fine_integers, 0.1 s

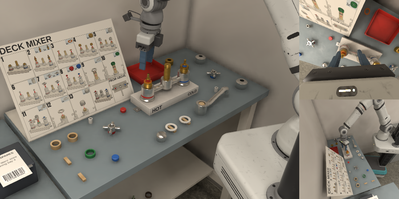R 551 288 160, 3 6 -100, 77 -63 -1, 53. Camera -453 610 725, 78 -27 -57, -29 -95 4
55091,28797,15958,-28057,-13291,-848,5304

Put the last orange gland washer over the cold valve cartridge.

58117,28835,14927,-25023,-17757,-1402,5304
